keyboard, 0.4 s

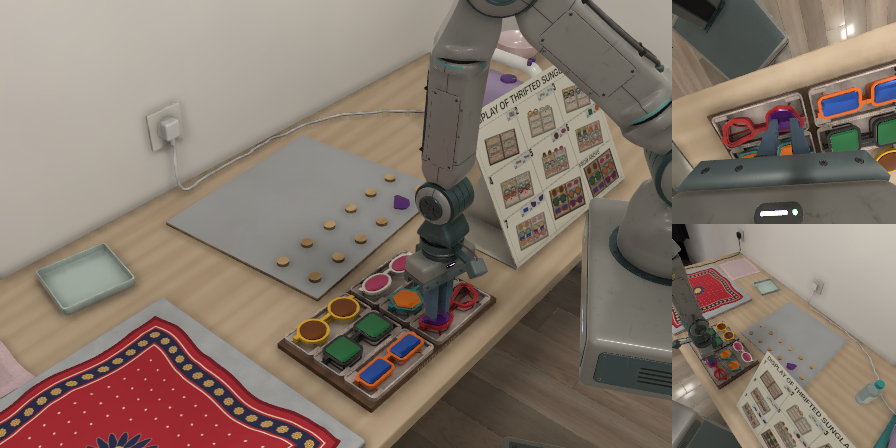R 151 886 967, 1 100 0, -82 0 -58, 16. Base. Camera 1719, -1 59 81, 100 2 0

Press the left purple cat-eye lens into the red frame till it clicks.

> d1 f10 s1 x4
